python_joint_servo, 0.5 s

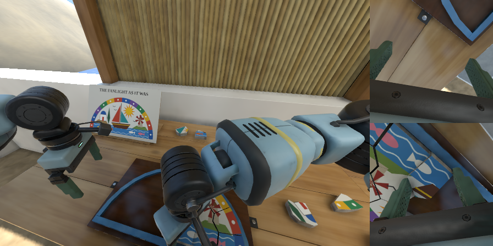R joints 133 11 -96 119 -83 82 -117, 341 15 46, 0 0 -100, -70 71 0, 62. L joints 148 64 -104 122 104 -91 -20, 427 298 111, 0 0 -100, -97 -22 0, 110. Torso joints 326. Base. Camera 229 6 426, 83 6 -55, 7 -100 0
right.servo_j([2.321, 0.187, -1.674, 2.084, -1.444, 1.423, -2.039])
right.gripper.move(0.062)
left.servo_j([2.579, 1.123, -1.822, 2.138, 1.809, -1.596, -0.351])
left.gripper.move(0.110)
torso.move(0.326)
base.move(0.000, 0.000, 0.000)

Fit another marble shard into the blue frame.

right.servo_j([2.321, 0.188, -1.674, 2.085, -1.445, 1.423, -2.039])
right.gripper.move(0.077)
